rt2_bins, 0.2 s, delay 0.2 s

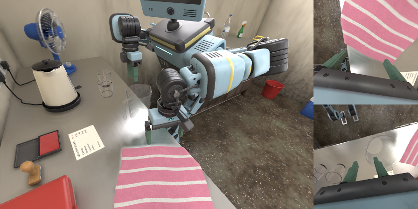R 438 151 1097, 0 6 -100, 1 100 6, 46. L 466 464 1014, -1 0 -100, 97 -24 -1, 110. Camera 685 717 1413, -45 -65 -61, -84 54 5

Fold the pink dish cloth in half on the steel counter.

0 128 128 128 128 128 128 148 131 128 122 128 129 113 0
